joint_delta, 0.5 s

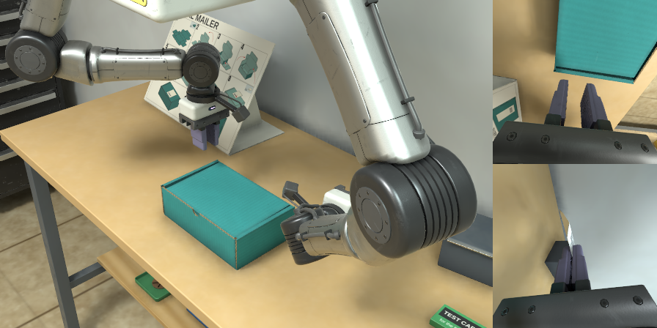R joints -11 47 -68 99 -92 -59 38, 249 -238 150, 96 18 -21, 21 4 98, 0. L joints -22 21 -35 120 3 -90 -47, 177 142 147, 0 0 -100, -100 -4 0, 21. Torso joints 691. Base. Camera -448 -766 773, 53 66 -53, 77 -63 0

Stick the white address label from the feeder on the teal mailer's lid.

R440356479482469432385501 B500500500
